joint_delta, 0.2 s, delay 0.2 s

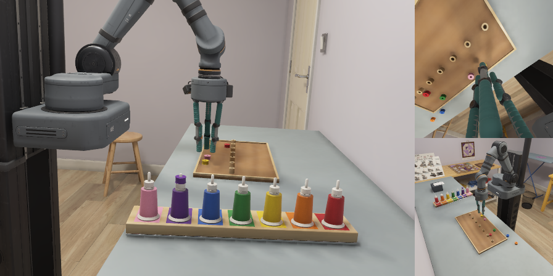R joints -87 83 24 123 -10 38 -6, 376 180 61, 0 0 -100, 1 -100 0, 30. Torso joints 708. Base. Camera 431 -923 335, -5 97 -22, 100 6 5

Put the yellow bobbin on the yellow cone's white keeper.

R499504514504513477503500 B500500500
